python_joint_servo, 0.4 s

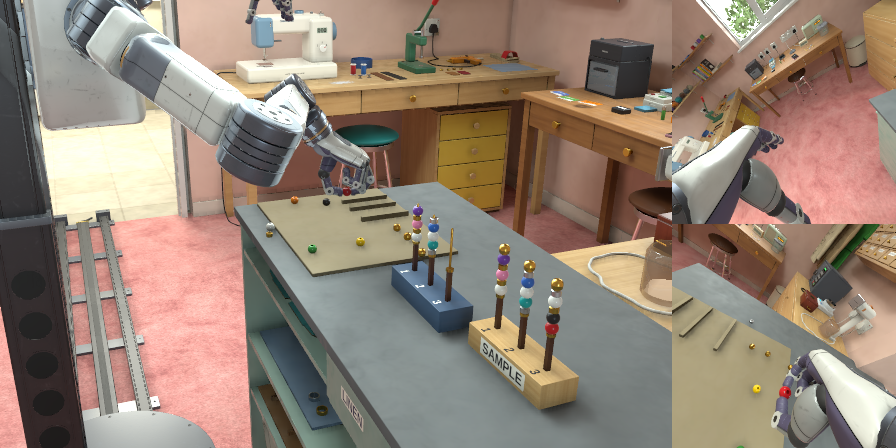R joints 51 57 -73 128 27 -85 84, 472 -221 114, 1 0 -100, 97 -24 1, 5, tips 18 32 106, 18 60 107, 7 44 64, -10 42 57, -22 41 53. L joints 79 74 -51 117 69 -96 52, 500 375 385, 0 0 -100, -96 -29 0, 96, tips 15 12 123, 21 -106 124, 4 -106 125, -13 -107 122, -28 -104 102. Torso joints 761. Base. Camera -22 -1452 591, 33 87 -37, 93 -36 0
right.servo_j([0.888, 0.996, -1.271, 2.239, 0.467, -1.482, 1.462])
right.gripper.move(0.005)
right.move_thumb(0.018, 0.032, 0.106)
right.move_index(0.018, 0.060, 0.107)
right.move_middle(0.007, 0.044, 0.064)
right.move_ring(-0.010, 0.042, 0.057)
right.move_little(-0.022, 0.041, 0.053)
left.servo_j([1.386, 1.285, -0.895, 2.043, 1.203, -1.674, 0.915])
left.gripper.move(0.096)
left.move_thumb(0.015, 0.012, 0.123)
left.move_index(0.021, -0.106, 0.124)
left.move_middle(0.004, -0.106, 0.125)
left.move_ring(-0.013, -0.107, 0.122)
left.move_little(-0.028, -0.104, 0.102)
torso.move(0.761)
base.move(0.000, 0.000, 0.000)

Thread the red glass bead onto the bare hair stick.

right.servo_j([0.924, 1.273, -1.154, 2.210, 0.683, -1.283, 1.279])
right.gripper.move(0.001)
right.move_thumb(0.018, 0.034, 0.105)
right.move_index(0.019, 0.056, 0.106)
right.move_ring(-0.010, 0.041, 0.058)
right.move_little(-0.021, 0.041, 0.053)
left.servo_j([1.386, 1.285, -0.895, 2.044, 1.203, -1.675, 0.915])
